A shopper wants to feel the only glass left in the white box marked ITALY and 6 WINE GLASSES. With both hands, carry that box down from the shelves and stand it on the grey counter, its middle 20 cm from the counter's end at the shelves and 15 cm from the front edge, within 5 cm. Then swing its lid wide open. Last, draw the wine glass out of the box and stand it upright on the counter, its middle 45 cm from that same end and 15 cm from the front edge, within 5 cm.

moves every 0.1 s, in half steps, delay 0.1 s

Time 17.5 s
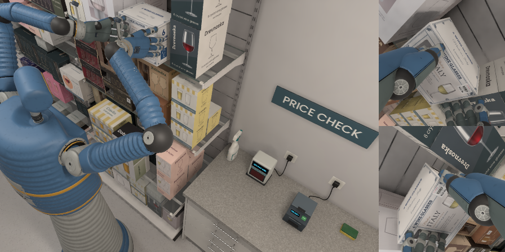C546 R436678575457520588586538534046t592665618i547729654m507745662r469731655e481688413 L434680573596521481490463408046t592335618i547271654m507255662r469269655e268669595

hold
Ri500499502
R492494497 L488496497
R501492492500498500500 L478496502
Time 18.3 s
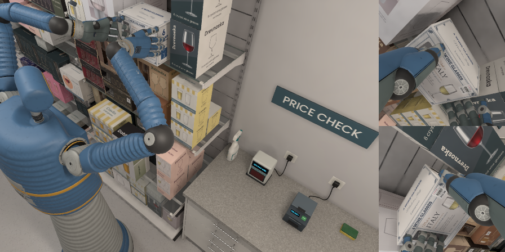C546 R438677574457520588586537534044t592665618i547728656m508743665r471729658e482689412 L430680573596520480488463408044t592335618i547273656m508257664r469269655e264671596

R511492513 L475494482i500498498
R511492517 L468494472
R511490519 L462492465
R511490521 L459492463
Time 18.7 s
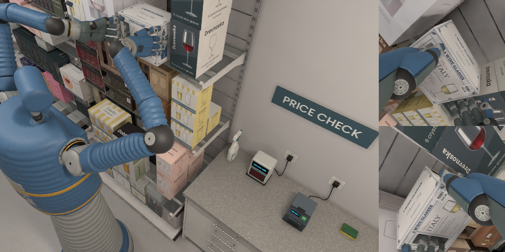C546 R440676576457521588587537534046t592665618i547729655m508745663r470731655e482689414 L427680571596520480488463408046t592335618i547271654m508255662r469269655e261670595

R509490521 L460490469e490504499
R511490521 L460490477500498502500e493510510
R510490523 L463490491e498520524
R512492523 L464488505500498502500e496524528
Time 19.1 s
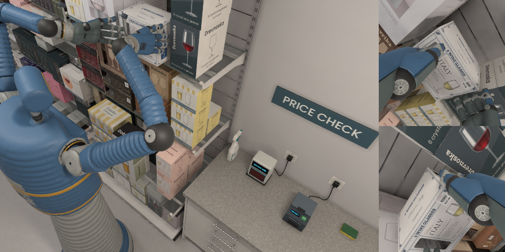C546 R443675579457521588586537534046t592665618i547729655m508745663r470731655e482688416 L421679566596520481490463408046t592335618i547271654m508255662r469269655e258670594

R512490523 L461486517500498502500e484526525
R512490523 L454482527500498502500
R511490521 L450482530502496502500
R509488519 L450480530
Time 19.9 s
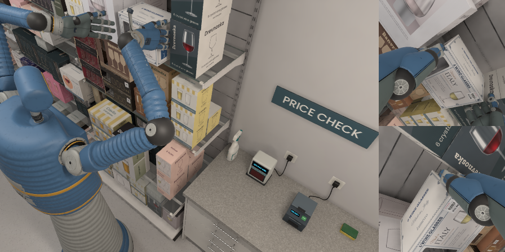C546 R447673587457521588587537534046t592665618i547729655m508745663r470731655e482687422 L409674574596521485493464407046t592335618i547271654m508255662r469269655e249677598

R502496502 L512494533
L522496534
L533496542
L546496555
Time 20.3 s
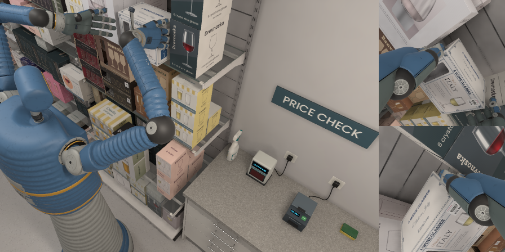C546 R448673588457521588587537534046t592665618i547729655m508744663r470731655e482687422 L411674580596523485494464407046t592335618i547271654m508255662r469269655e251677600

L555496568
Rm499500499 L561496575
L561496577500498498500e552514528
Rm499501498 L559496574e552514528
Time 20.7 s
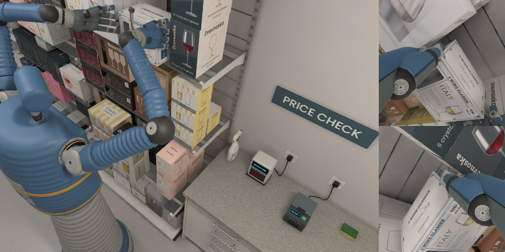C546 R448672588457520588587537534045t592665618i547729655m508743664r470731655e482687422 L421674591596523485494464407046t592335618i547271654m508255662r469269655e257679603

L552496564e548512524
Rm500502498 L540496551
R498496494500498500500 L526496530500500496500
R494496494502496502500m501502498 L511494511498504494500
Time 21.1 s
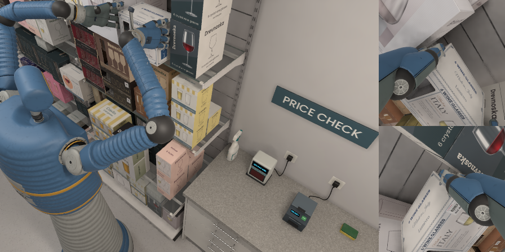C546 R448673588457520588587537534045t592665618i547729655m507744663r470731655e482687422 L429674602596523484494463407046t592335618i547271654m508255662r469269655e263680606

R490494495502492502500m501502497 L500492494498508494500
R484494497504488504500 L495490486496512494500e491516511
R480492499504488504500m500501500 L495492484496514494500e491516511
R478494500504486504500i500501499m500499502r499500500 L495492484494516494500i500501500e491520515
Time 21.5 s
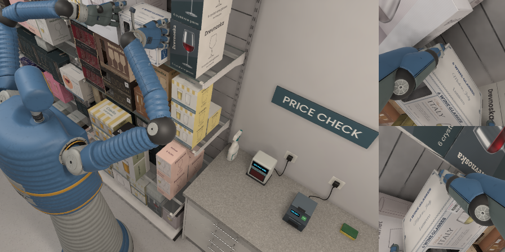C546 R447672588454519587585538537047t592665618i547730653m508746660r470732654e484689421 L430673602596520480489463408047t592335618i547270653m508254661r469268654e261682607

R476492502504486504500i500500499 L497492482495518492500
R476494504504486504500m500499501r500498501 L499492480495518492500i500503503m500503504r501502502
R476494504506486504500m500496505r500496504 L501492480497518492500i501503504m500505506r501503504
Ri500495506m500494507 Li501503504m500506507r501505505
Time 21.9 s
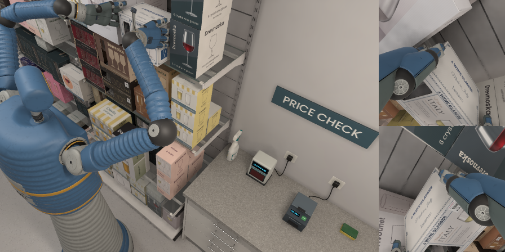C546 R446672587451518585583539540050t592665618i547733649m508750656r469735650e484689421 L429672601595518475484461409050t592335618i547268649m508251657r469265651e259684608

Ri501495506 Li501504505r501506507
Rm500492509 Li501505507m500508509
Ri501494507m500491510r500494507 Li501506507m500509510r501506507
R478496504504486504500i501494507m500491511r500494508 Li501507508m500509511r501507508
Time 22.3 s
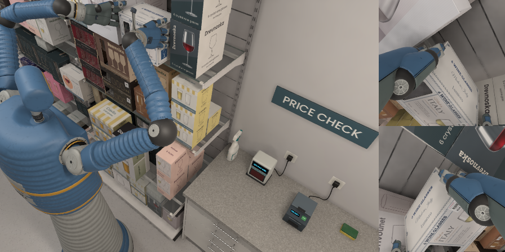C546 R446671587452518586584539539049t592665618i547732649m508749657r469735650e484689421 L429672601595518475483461409049t592335618i547268651m508252658r469266652e259684608

Ri501494508m500491511r500494508 Lm500509511r501507508
Ri501494508m500490511r501493509 Li501506507m500509511
Ri501493509m500490512r501492509 Li501506507m500510510r501507508
Ri501492509m501489511r501493508 Li501506507m500509510
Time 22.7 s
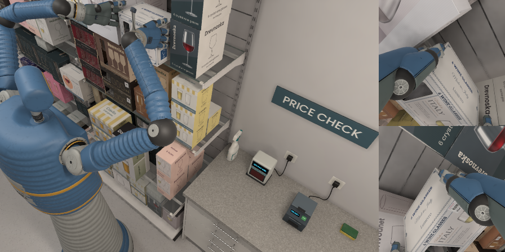C546 R447671587452518586584539538047t592665618i546731652m507747660r469733654e484689421 L428672601595518476484462409047t592335618i547270653m508254661r469268654e259684608

Rm501490511 Li501506507m499509510
Rr501493507
Ri501494506 Lm499509510
hold
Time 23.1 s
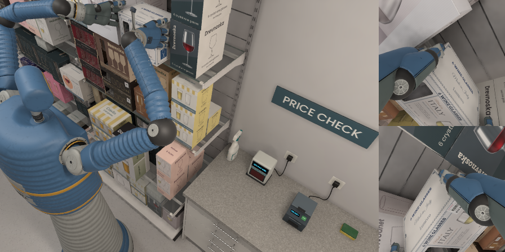C546 R447671587453519586584539538045t592665618i547729655m508745663r469731656e483689421 L428672601595518477485462409046t592335618i547271654m508254662r469269655e259683608

Lm500509510
R473496508r501495505 L512496479
R470486504 L508486474m500510510
R466476500i501495505 L504476470i501506506
R462470493r501495506 L499470462
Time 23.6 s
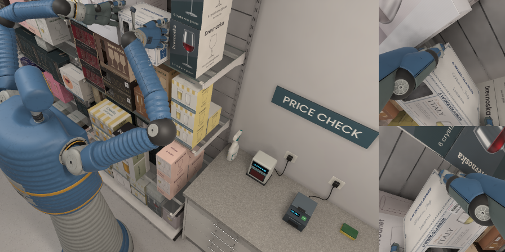C546 R447671587453519586584539537045t592665618i547728655m508744663r469730656e483688421 L428671601595518477485462409046t592335618i547271654m508255662r469269656e259683607

R457472487 L495470456
R453478483i501495506 L493478451
R452486476r501495506 L492486449r502504505
R446492468e519528493 L486492439
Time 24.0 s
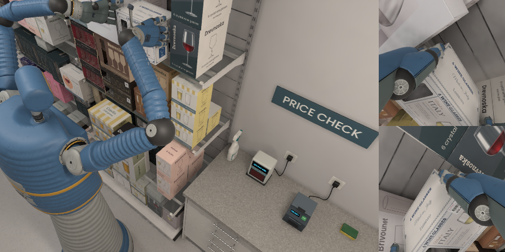C546 R444667583453519586584539537045t592665618i547728654m508745663r470731655e482687418 L426667597596518477485462409045t592335618i547272655m508256663r469270656e257681605

R439494454i501495506e519530483 L477494426i501504505
R425496432e516532469 L463496403494520494500m499508509
R414496414506484504500i501496505m500492508e511530457 L450496384r501504504
R407498403e509530453 L445496374496522494500
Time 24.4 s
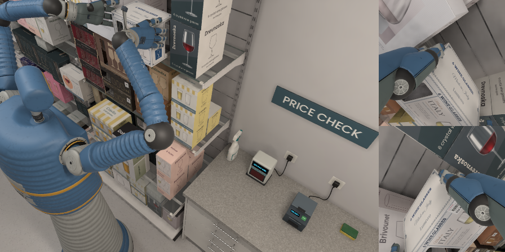C546 R439666574454518587585538537045t592665618i547728655m508745663r470731655e481688412 L420667588596518477485461409046t592335618i547271654m508255662r470269656e253680602

R409498403m499492508r500495505 L447496376i500505505
R420500414i501496504 L458500387
R437504427504482506500i501496504e522544472 L473502400496522496500m499509510
R459510435502482506500r500495506e533558480 L496510410
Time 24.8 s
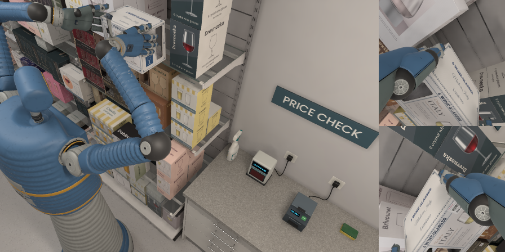C546 R428666557455517588585538536045t592665618i547729655m508745662r469731655e479690402 L410666571596518476484462409046t592335618i547271654m508255662r469269655e248677598

R478516438502484506500i501496504m500492509e536566476 L514516415494524496500
R498522442504484504500e535574464 L536522418496526496500m499510510
R514528441504486504500e531580454 L550526417496528494500
R531532436506488504500e534594448 L566530415496528494500
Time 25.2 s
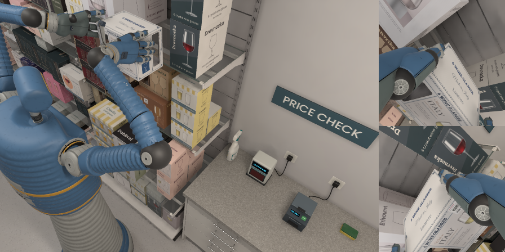C546 R428669546457518589586538534046t592665618i547729654m508745662r469732655e482697396 L411670560595519474482462409046t592335618i547271654m508255662r469269655e251673595

R545538431506490504500i501496505e540612451 L583538408494528494500
R559544426506492504500m500491510r501494507e538628445 L597544405494530494500
R570550423504492504500r501493507e531636436 L607550401494530494500
R576554421504492504500m500491511 L613552400495530492500
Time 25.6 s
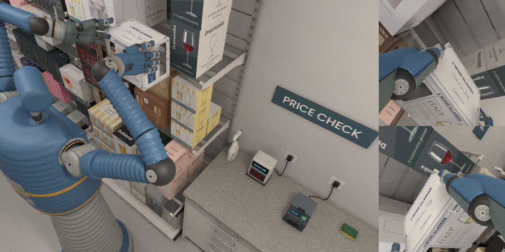C546 R439675533462518591588538529046t592665618i547730654m508746661r469732654e486713387 L422676548593519468477462410046t592335618i547271654m508255662r469269655e263667592

R576552421504492504500i501495506 L614552398493530491500m499510511
R574554421504494504500 L610550398493532491500i501505506
R572552423506494504500r501493508 L608550397493532491500
R570552425506494504500i501495505m500489511 L608550397493532491500e638512508
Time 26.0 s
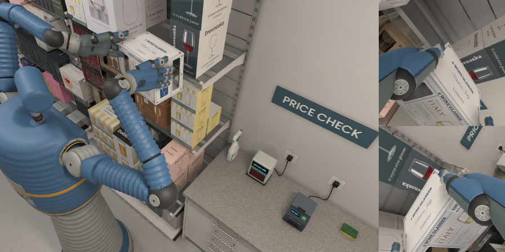C546 R456684518467518593589538524046t592665618i547729654m508746662r469732654e487732376 L440685535591519462471462412046t592335618i547270653m508255661r469269655e281662587

R572554425504494504500 L608550397495530492500e644518506
R574554425504494504500m500490510 L612550396493530491500i500506507m499511512e646524502
R576554425504494504500m500491509 L614550396492532493500e646532498
R578554425506494504500 L614552396492532493500e647538496
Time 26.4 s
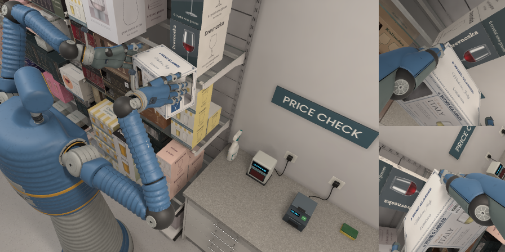C546 R471693503474518595591538518046t592665618i547729654m508745662r469731655e483752367 L457694521588519456466462414046t592335618i547270653m508255662r469269655e301661582

R578554425506494504500 L610550396492532493500i501506508e645544496
R575554427506494504500 L608550393493530491500m499511512e647550492
R575552427506494502500 L608550395491530491500i501505506
R575554429506494502500m501491510 L608552395490530493500i501506506m499512512
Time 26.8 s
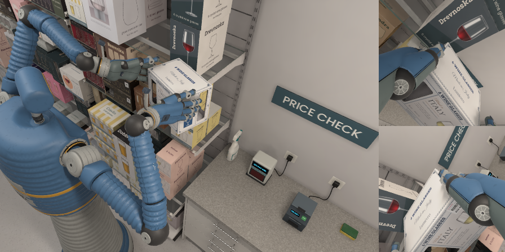C546 R488702489480518596591539512046t592665618i547729654m507745662r469731655e477769360 L475703508584520450460463417046t592335618i547270654m508255662r469269655e321664576

R577556431508494503500 L610554398490530493500i500507507
R577564437508494503500 L607562401490530493500i500505505
R576572443508494503500i501494506m501490511 L607570405490530493500
R575580455508494501500i501494507 L604582413490530495500m499509509r501502503
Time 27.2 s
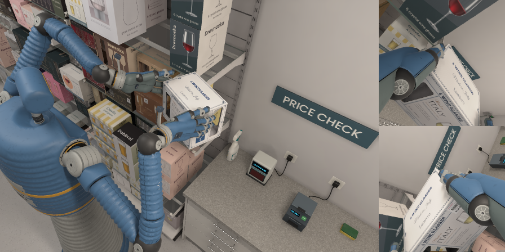C546 R504712475487519597592539505046t592665618i547730653m507746661r469731655e469783356 L492712495581519445454463419044t592335618i547273657m508257664r470270657e340671569

R573588465508492503500 L602590423490530495500i500503502m499508509
R570598477508490501500 L595600433490528495500i500503502r501502502
R565606487508490503500i501493508 L588606442490526495500i500502501r501501501
R560614498m501489512 L582616454490524495500i500502501m500508508
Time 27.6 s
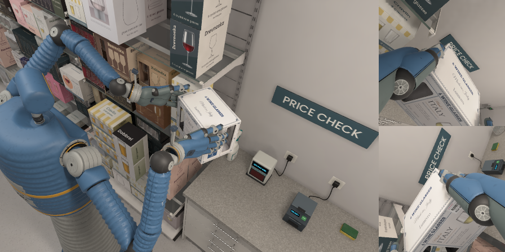C546 R519727466492519598592539500047t592665618i547730653m507746661r469731655e459796353 L509727487578519440450463422044t592335618i547273657m507256664r470270657e356682565

R556618508508488503500e446576500 L577620461490524495500i501501499
R549624520e451572507 L570626473i501500497m500508508
R544628529508488503500m502489511e455566511 L563628482i501500497
R539632539e461560513 L557630492490520495500i501502499
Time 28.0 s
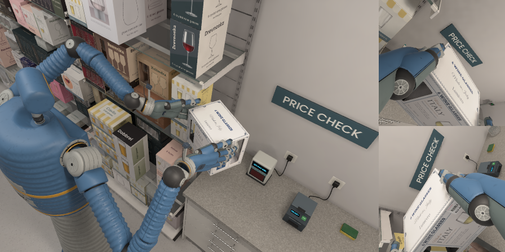C546 R531746464494518598592538499045t592665618i547729655m508745663r469730656e449807352 L522747486576519438447462424047t592335618i547270651m507253660r469267653e369698564

R535632545r501495506e467554516 L550630500i501502500m500511513
R531634548e475550518 L546632505m500512514
R528634552m500490510e479540517 L542632507i500503503m500513515r501505506
R528634554i500495505m500491510e482514499 L542634507i500503504m501513514r502506507e549662518
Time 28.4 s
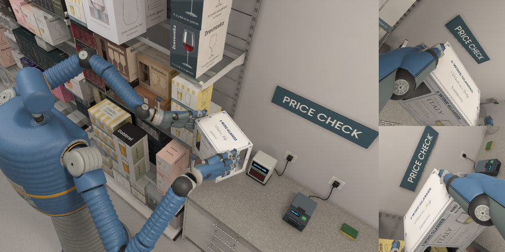C546 R540768469494518598593538499045t592665618i548728655m509744663r470730657e442815353 L531768490575519437446462425048t592335618i548270648m507252659r469266652e377716567

R526632552r500496504 L540632505i500503505e543674517
R523624550 L538622503i500503506m501514515r502507507e535678515
R519610545i500496505r500496504 L532608500i500504506m501515516r502507508e527678512
R511586543 L526584496i500504506m502516516r502508508e520656503
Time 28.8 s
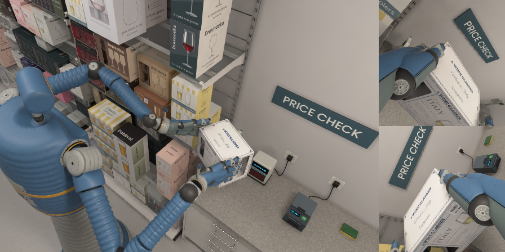C546 R547789474494518598593538499045t592665618i547728655m508745663r470730656e438817352 L537789495575519437446463425048t592335618i548270651m507253660r469267653e382738571

R503562536 L517562489i499504506m502516516e514628497
R494534530i500495505 L509536481i499506508r501507508e513590493
Rm500490511r500496504 L502514474i499505506r501507507e509558487
Li499504505r501507507e509542485
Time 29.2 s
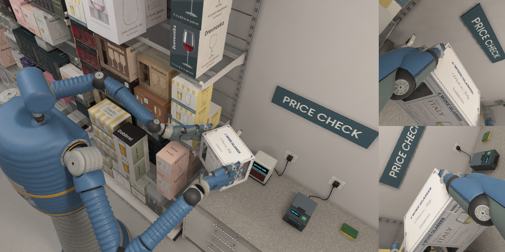C546 R550799477495518598592538498046t592665618i547729654m508745662r469731655e437818353 L541800499575519437446462425045t592335618i547272655m507256663r470270656e382751572

Li499503504r501505506
Lm502513513r501506507
Li499502503r501505506
Li499502502m502512513r501504504
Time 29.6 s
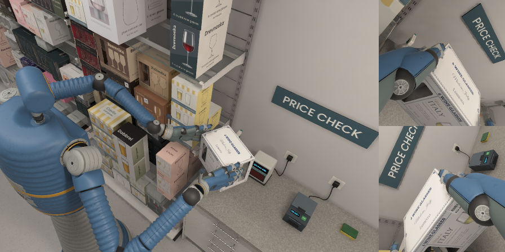C546 R550800476496518598592538497046t592665618i547729654m508745662r469731655e437818353 L541800498576519437446462424044t592335618i547272656m507257664r470271657e382751572

Li499501502m502512512r501503504
Rr501497505 Lm502511512
Rm501489510 Li499502502m502511512r501503504
Rr501496505 Li499501502r501503504
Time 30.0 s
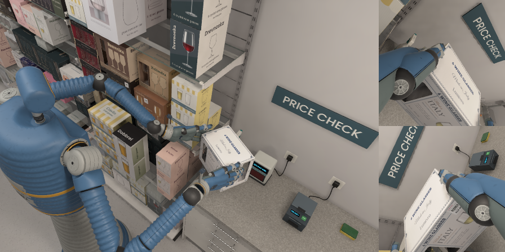C546 R550800477495518598592538497046t592665618i547729654m508745662r469732655e437818353 L541800498575519437446462425046t592335618i547271655m508256663r469269656e383751572

Rr501497503 Lm502512512r501503503
R484498521m500489511r501497503 Lm502511512r501504504
Rm500488512r501498502 Li500501501r501505505
Ri501497504 Li500501500m502512512r501504504
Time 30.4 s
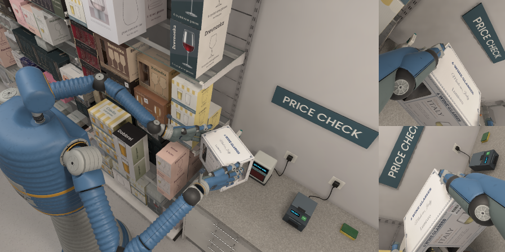C546 R550800477495518598592538497045t592665618i547728655m508744662r469731656e437818353 L541800498575519437446462425047t592335618i546270653m508255662r469268655e383751572

Rm500488513 Lm502511511
Rr501497503e529504514 L498494472i500503503e507526484
R485502519 L498498472i500504504m502513513e509534485
R485510519m500489512e529516514 L500506474i500504505e507540484
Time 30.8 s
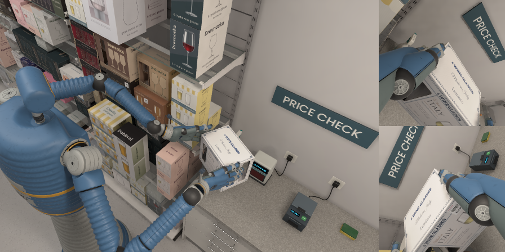C546 R550800477495518598592538497045t592665618i547729655m508745662r470731655e437818353 L541801498575519437446462425047t592335618i547270652m508254661r470268654e383751572

R485522519e529528516 L500518472i500504505e507552484
R485534519i500497504e527540518 L500530472i500504505e507564484
R485544519m500489512r500496504e527550518 L498540472e507576486
R485554519e525558518 L498550472e507584486
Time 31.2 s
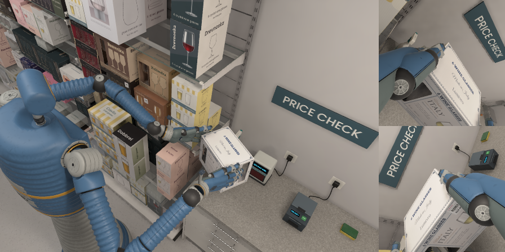C546 R550804477495518598592538497046t592665618i547729654m508745662r470732655e438823352 L541805498575519437447462425046t592335618i547271654m508255662r470269655e383756572

R485562519i500496504e523564518 L498558472e507592486
R485564519e523566518 L500560472e507594486
R485562519e525566520 L500556472r500503504e507592486
R485556519i500497503e527564518 L500552472i500504505m502512513e507588486
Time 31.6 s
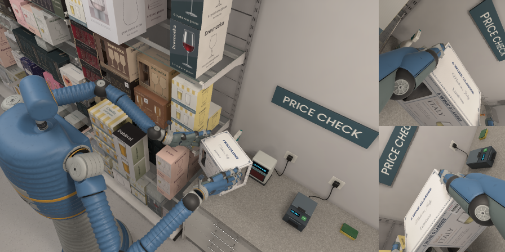C546 R550814477495518598593538497046t592665618i547729655m508745662r469731655e437832352 L541815498575519437446462425046t592335618i547271654m508255662r470269656e383767572

R485558519e527564518 L498552470e507586486
R485556519i501497503e527564518 L498552470e507586486
R485558519e527564518 L498554470e507586486
R484556521e527564520 L500554472e507586486
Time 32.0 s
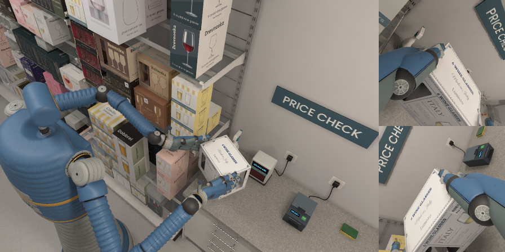C546 R550824477495518598592538497046t592665618i546729654m508745662r469731655e437842352 L541825498575519437446462425046t592335618i547271654m508255663r470269656e383777572

R484554521e527562520 L500550472r500503503e507584486
R484550521e527560520 L500548472i500504504e507580486
R485548519e527560518 L498544472m502512512e507578486
R483552519m500488512e527562518 L498548470e507580486
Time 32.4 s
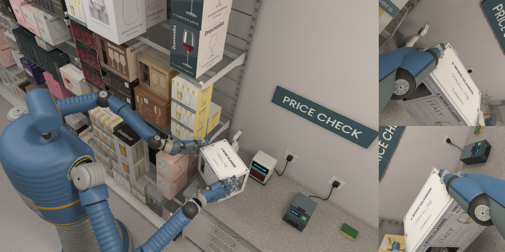C546 R550833477495518598592538497046t592665618i547729654m508745662r469731655e437851352 L541834498575519437446462425046t592335618i547271654m508255663r470269655e383786572

R485554519r501497505e527564518 L498550470i500504504e507582486
R485556519e525566520 L500554470e507584486
R485554519r501496505e525564520 L500550472e507582486
R485554519r501497504e525562520 L500550472m502511512r499503503e507582486
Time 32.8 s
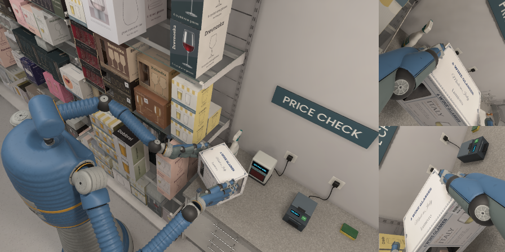C546 R550843477495518598592538497046t592665618i546729654m508745662r469732655e437860352 L541843498575519437446462425045t592335618i547272654m508256663r470269656e383795572

R484550521r501498502e527560518 L498546472e507578488
R484552521i502497504e525562520 L498550470e507580486
R485548519r501497504e527560520 L498546472e507576486
R485548519m500488512r500498502e525560520 L500546470i500504505e507576486
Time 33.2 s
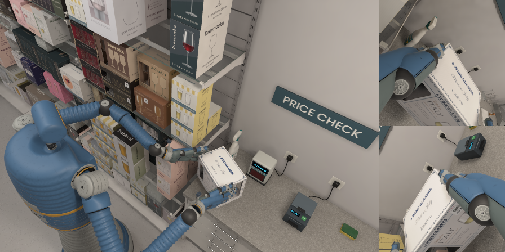C546 R550851477495518598592538497046t592665618i547729654m508745662r469732655e437869352 L541852498575519437446462425046t592335618i547271654m508255663r469269655e383804572

R485548519r500498502e525558518 L500544472e507576486
R485548519m500488513r500497503e525558518 L500546472i500504505m501511512e507578486
R485550519r500497503e525560518 L498546472e505578488
R485550519r501496504e527560518 L498546472e505578488
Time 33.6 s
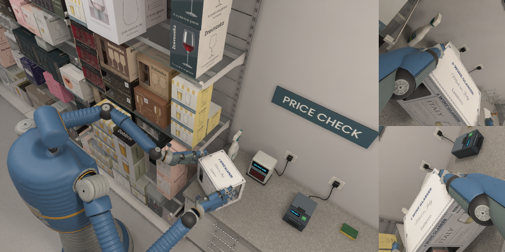C546 R550860477495518598592538497046t592665618i547729654m508745662r469732655e437877352 L541861498575518437446462425046t592335618i547271654m508255663r469269655e383812572

R487550519i501496504r501495504e527562518 L498546470m501511511e505578488
R487544519e529560518 L500540470m501511510e507574486
R485536519e529554518 L500532470e507566486
R485524519r500494506e527542518 L500520472m502511511e505554488
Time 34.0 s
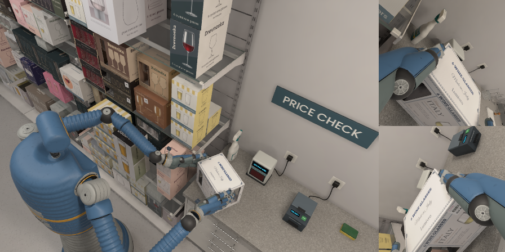C546 R550868477495518598592538497045t592665618i547729654m508745663r470731655e438886352 L541869498575518437446462425046t592335618i547271654m508255662r469269655e383821572

R484512521e527528520 L500510472m502512512e505542488
Lr500503503e509532491
Rr501494506 Lm502512513
Rr501494507
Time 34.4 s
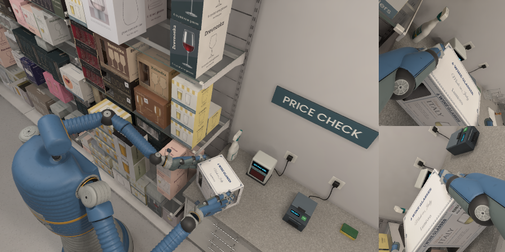C546 R550871477495518598592538497045t592665618i547728655m508745663r469730655e438889352 L541871498575518437446462425046t592335618i547271654m508256662r469269655e383823572

Lr500503504
hold
Rr500495506
Ri501498503m501489511r500496505
R486502521 L500500472m501512512e507532488
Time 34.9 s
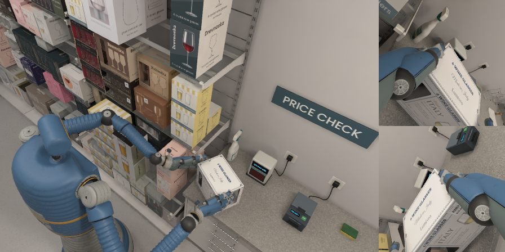C546 R550871477495518598592538497045t592665618i547728655m508744663r469730656e438889352 L541872499575519437446462425046t592335618i547271654m508255662r469269655e383823572

R490514523506482504500r500497504 L506512474490518497500e507550486
R496530526504484506500r500497504 L510528477490518499500e507578486
R500544528503484508500i501498502 L514544479488518501500e505602484
R500550528503484508500 L513550481488516501500e501610482
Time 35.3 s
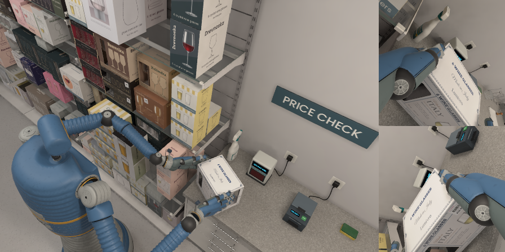C546 R551874477495520598592539497046t592665618i547729654m508745662r469731656e439889353 L542875499575519437447461425046t592335618i547271654m508256662r469269655e383829572

R494544528r500497503e523500516 L510544479m501511512e501596482
R491532519i501497503e520490505 L502532478e499572484
R491518507e520482497 L491520485
R497506492 L484506495r500503503
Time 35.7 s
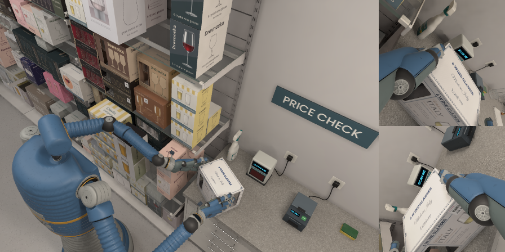C546 R553881479494520598591541497046t592665618i547729654m508745662r470731656e439886351 L543882500575520437448459425045t592335618i547271655m509256663r470269656e382840572

R506502478i500497503 L479504511i500503504r500502503
R512500469r500499502 L478502523i500502502
R512500467i499500500m499492508r500501499 L478502527i499501501m499508508r500499500
R510498467i499502498r500502497 L478500525i499498498m498506506r500498498
